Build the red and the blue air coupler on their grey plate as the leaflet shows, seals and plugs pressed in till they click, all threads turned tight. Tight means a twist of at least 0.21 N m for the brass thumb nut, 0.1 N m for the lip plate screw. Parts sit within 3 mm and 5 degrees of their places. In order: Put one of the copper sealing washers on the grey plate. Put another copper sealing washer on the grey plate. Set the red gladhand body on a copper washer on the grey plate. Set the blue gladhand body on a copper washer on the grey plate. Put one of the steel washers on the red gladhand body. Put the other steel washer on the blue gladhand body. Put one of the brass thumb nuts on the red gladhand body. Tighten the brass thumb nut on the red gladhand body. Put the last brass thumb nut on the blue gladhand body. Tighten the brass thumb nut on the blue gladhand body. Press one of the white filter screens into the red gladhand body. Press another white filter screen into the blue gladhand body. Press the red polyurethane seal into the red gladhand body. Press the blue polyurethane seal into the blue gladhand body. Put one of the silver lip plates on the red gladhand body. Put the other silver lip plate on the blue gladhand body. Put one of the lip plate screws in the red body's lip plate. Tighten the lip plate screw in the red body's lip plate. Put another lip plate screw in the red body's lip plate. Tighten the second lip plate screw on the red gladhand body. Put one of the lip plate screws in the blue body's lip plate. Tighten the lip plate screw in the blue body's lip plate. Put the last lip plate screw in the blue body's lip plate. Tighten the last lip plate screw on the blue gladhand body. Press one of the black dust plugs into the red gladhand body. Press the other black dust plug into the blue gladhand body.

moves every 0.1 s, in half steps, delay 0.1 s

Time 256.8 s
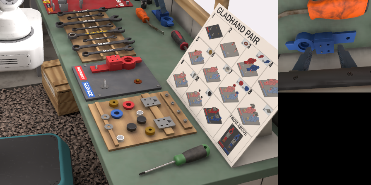C534 R535684669535593512467500594056e455566631

R507518503
hold
hold
R500498500
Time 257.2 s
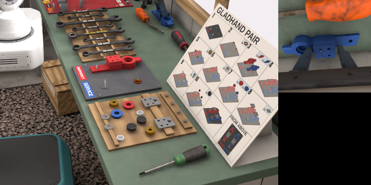C534 R536687670535593512467500594056e456567632

R500500500500500500475
R500500500
hold
hold
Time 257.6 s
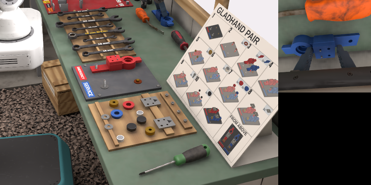C534 R536687670535593512467500594048e456567632

hold
hold
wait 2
R493480497
R484460493
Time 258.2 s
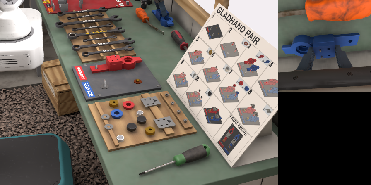C534 R536686669535593512467500594044e456567632

R472430483
R463416469500496500500
R463430440500482500500
R465458413500468500500
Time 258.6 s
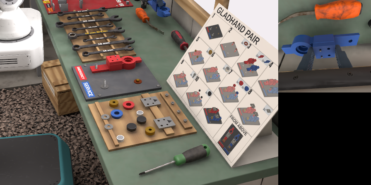C534 R530673665535593513465500594044e448559627

R470482398500462500500
R473494393500462500500
R473500391498462498500
R475500391498460498500
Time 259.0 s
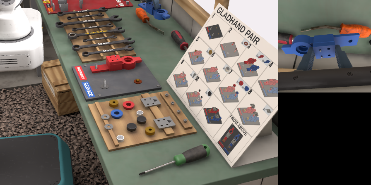C534 R523669641529593524439499579044e440551611

R473500391498460500500
R473498391498462500500
R471500392498462498500
R471500392498460498500
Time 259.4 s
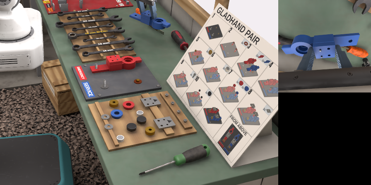C534 R518669618522593530419500559044e438550601

R473498391498460500500
R472498389498462500500
R472500389498462500500
R470500390500460500500
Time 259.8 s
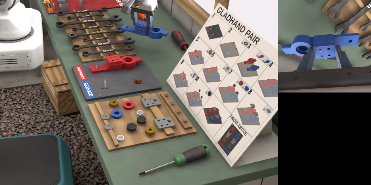C534 R512669598514593535407500538044e438550593

R472500389500460500500
R472500389498460500500
R472500389498462500500
R472500389498462500500
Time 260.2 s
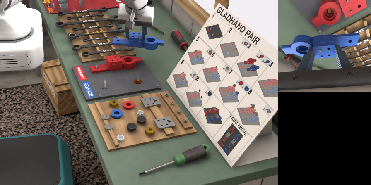C534 R506669573503592538400500507044e441554580

R470500388498460500500
R472500387498460500500
R472506389498458500500
R474512395498460500500
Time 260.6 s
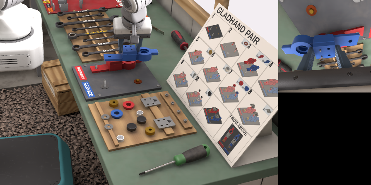C534 R500670549492592537402500478044e443559569

R482526426498474500500
R492534461
R498528488
R500514498
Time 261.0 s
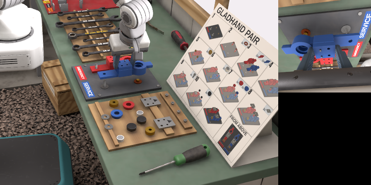C534 R497675539487593536406500467044e446563562

R500504500
hold
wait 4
R502500500
R504504499
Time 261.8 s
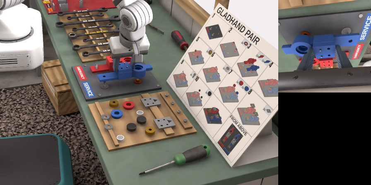C534 R497676539487593535405500467044e446564562

R502508500
R500510500
R498510500
R500510500
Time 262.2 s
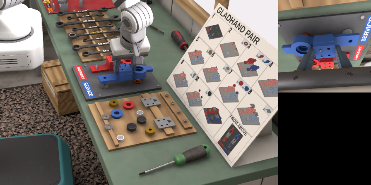C534 R498678539487593535405500467044e448565561

R500510500
R500510500
R500510500
R500510500
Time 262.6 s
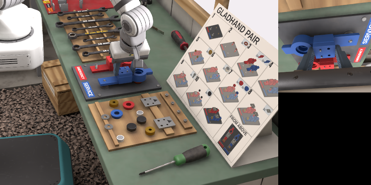C534 R498681539487593535405500467044e449566561

R500510500
R500510500
R500510500
R500506500
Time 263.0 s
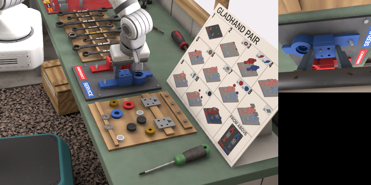C534 R498683539487593535405500467044e450567560

hold
hold
R500502500498500500510
R500502500498500500507
hold
